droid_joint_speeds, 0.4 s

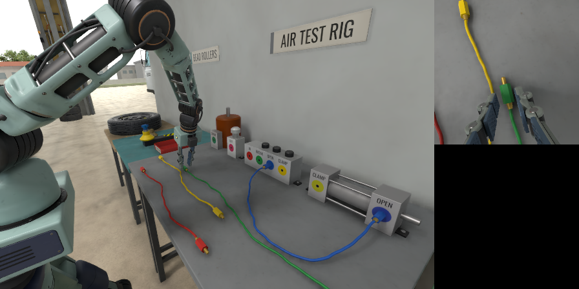R joints 24 52 52 106 -31 34 -52, 495 225 45, 0 38 -93, 100 0 0, 28. Torso joints 373. Base. Camera 186 -521 409, 51 79 -34, 83 -55 -5

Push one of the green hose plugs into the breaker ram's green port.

[-0.09, 0.05, -0.11, -0.04, -0.03, -0.09, 0.09, 0.80, 0.000, 0.000, 0.000, 0.000]
